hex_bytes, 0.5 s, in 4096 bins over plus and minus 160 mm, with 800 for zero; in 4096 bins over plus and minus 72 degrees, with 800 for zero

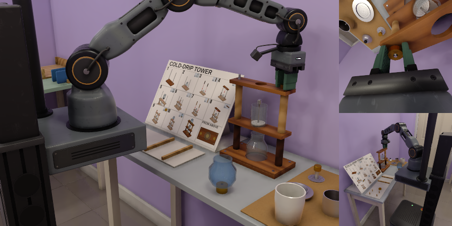R 346 295 1084, 0 100 0, -33 0 94, 28. Base. Camera 588, -1 33 94, 100 2 0

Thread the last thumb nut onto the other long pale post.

8008017EC8008008008F1800800800
